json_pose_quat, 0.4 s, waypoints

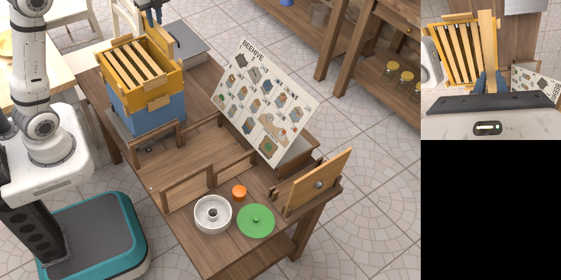R 533 158 476, 0 -1 -100, 99 14 0, 21. Base. Camera 226 -966 1288, 25 56 -79, 91 -42 0
{"arm": {"position": [0.533, 0.158, 0.476], "rotation": [0.005, 0.654, 0.756, -0.003], "gripper": 0.021}, "base": [0.000, 0.000, 0.000]}

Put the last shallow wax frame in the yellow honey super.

{"arm": {"position": [0.521, 0.165, 0.473], "rotation": [0.003, 0.654, 0.756, -0.003], "gripper": 0.010}}
